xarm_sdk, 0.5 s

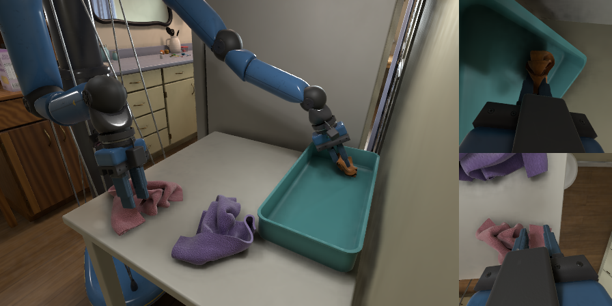R 410 -252 878, 22 -6 -97, 17 -98 10, 33. L 762 237 837, 51 11 -85, 82 24 52, 14. Base. Camera 824 -530 1218, -47 76 -45, 85 53 0
right.set_servo_cartesian([410.0, -251.7, 878.3, 174.1, -11.8, 11.0])
right.set_gripper_position(299)
left.set_servo_cartesian([762.3, 237.1, 837.4, 148.5, 1.7, 105.1])
left.set_gripper_position(123)
base.move(0.0, 0.0, 0.0)

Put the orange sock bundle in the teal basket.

left.set_servo_cartesian([745.4, 232.9, 828.6, 154.4, 2.1, 105.1])
left.set_gripper_position(72)
base.move(-0.1, 0.0, 0.0)
